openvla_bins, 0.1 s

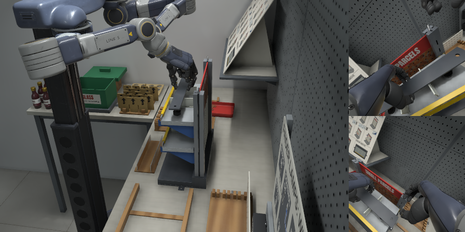R 24 -130 1166, 3 68 74, 100 -5 0, 26, tips 15 26 124, 24 67 125, 6 67 125, -10 40 67, -21 39 60. L 31 -118 1372, 7 87 50, -98 -3 19, 35, tips 15 -23 124, 24 -73 125, 7 -73 125, -10 -43 56, -22 -42 51. Base. Camera 912, -4 -87 -50

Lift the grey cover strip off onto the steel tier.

139 124 142 135 134 131 69 128 128 128 128 128 128 128 128 128 128 128 128 128 128 128 128 128 128 128 128 128 53 128 128 128 128 128 128 128 128 128 128 128 128 128 128 128 128 128 128
